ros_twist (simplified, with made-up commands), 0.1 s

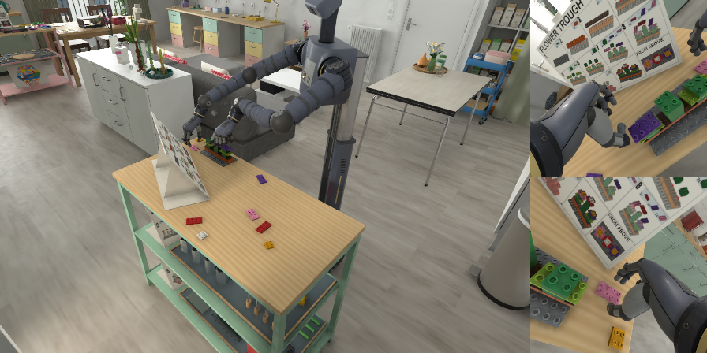R 694 -108 40, 0 -1 -100, 85 53 -1, 48, tips 15 15 124, 24 78 125, 6 78 125, -10 40 66, -21 39 60. L 563 94 112, 0 0 -100, -92 -40 0, 25, tips 16 -19 107, 16 -75 107, 6 -44 74, -10 -40 66, -21 -39 59. Base. Camera 697 1470 893, -20 -79 -57, -97 23 3

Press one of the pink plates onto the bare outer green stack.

right_twist: {linear: {x: -0.003, y: 0.010, z: 0.001}, angular: {x: 0.00, y: 0.00, z: 0.00}}
right_gripper: {position: 0.048}
right_thumb: {thumb_x: 0.000, thumb_y: 0.000, thumb_z: 0.000}
right_index: {index_x: 0.000, index_y: 0.000, index_z: 0.000}
right_middle: {middle_x: 0.000, middle_y: 0.000, middle_z: 0.000}
right_ring: {ring_x: 0.000, ring_y: 0.000, ring_z: 0.000}
right_little: {little_x: 0.000, little_y: 0.000, little_z: 0.000}
left_twist: {linear: {x: 0.000, y: 0.000, z: 0.000}, angular: {x: 0.00, y: 0.00, z: 0.00}}
left_gripper: {position: 0.025}
left_thumb: {thumb_x: 0.000, thumb_y: 0.000, thumb_z: 0.000}
left_index: {index_x: 0.000, index_y: 0.000, index_z: 0.000}
left_middle: {middle_x: 0.000, middle_y: 0.000, middle_z: 0.000}
left_ring: {ring_x: 0.000, ring_y: 0.000, ring_z: 0.000}
left_little: {little_x: 0.000, little_y: 0.000, little_z: 0.000}
cmd_vel: {linear: {x: 0.000, y: 0.000}, angular: {z: 0.00}}
